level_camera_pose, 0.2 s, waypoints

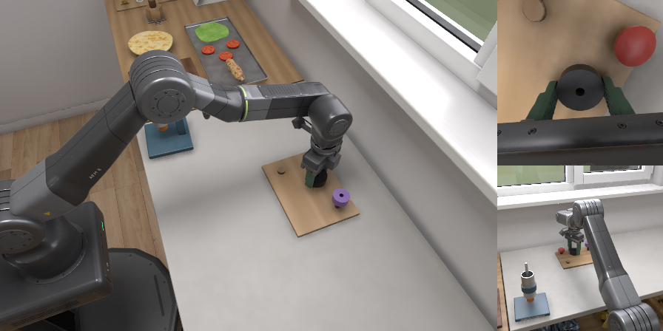R 173 760 543, 0 100 0, 68 0 74, 57. Base. Camera 792, -1 79 61, 100 2 0
R543690386500600500568500574057 B500500500

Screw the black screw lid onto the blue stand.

R542681386500600500560500580045
